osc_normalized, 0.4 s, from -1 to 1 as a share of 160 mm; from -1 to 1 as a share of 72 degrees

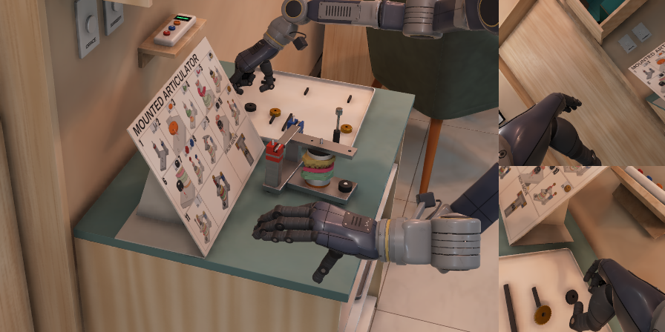R 584 -496 49, 1 1 -100, 95 30 1, 25, tips 16 19 106, 17 75 108, 6 43 75, -10 40 66, -21 39 60. L 532 385 278, 65 -17 -74, -72 19 -67, 96, tips 15 12 123, 21 -106 124, 4 -106 125, -13 -107 122, -28 -104 102. Base. Camera 618 1324 1054, -2 -83 -56, -100 0 3

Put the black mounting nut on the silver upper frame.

[0.002, -0.015, -0.047, 0.002, 0.010, -0.012, 0.48, 0.000, 0.000, 0.000, 0.000, 0.000, 0.000, 0.000, 0.000, 0.000, 0.000, 0.000, 0.000, 0.000, 0.000, 0.000, 0.000, 0.000, 0.000, 0.000, 0.000, 0.000, -1.00, 0.000, 0.000, 0.000, 0.000, 0.000, 0.000, 0.000, 0.000, 0.000, 0.000, 0.000, 0.000, 0.000, 0.000, 0.000, 0.000, 0.000, 0.000]
